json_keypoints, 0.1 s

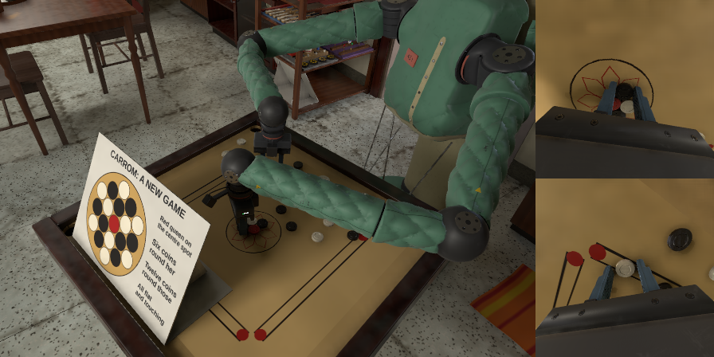R 684 32 12, 0 0 -100, -91 42 0, 42. L 858 231 13, 0 0 -100, -12 -99 0, 30. Base. Camera 1083 918 819, -30 -69 -66, -92 38 2
{"right": {"points": [684.1, 32.4, 132.3, 711.5, 19.2, 12.2, 655.7, 45.3, 12.3]}, "left": {"points": [857.7, 231.7, 133.0, 855.0, 206.7, 13.1, 860.9, 255.9, 12.9]}, "base": [0.0, 0.0, 0.000]}

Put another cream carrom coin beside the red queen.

{"right": {"points": [682.9, 32.9, 131.7, 702.6, 23.8, 11.8, 664.0, 41.8, 11.6]}, "left": {"points": [857.7, 231.2, 133.2, 854.2, 200.3, 13.3, 861.5, 261.5, 13.1]}, "base": [0.0, 0.1, 0.000]}
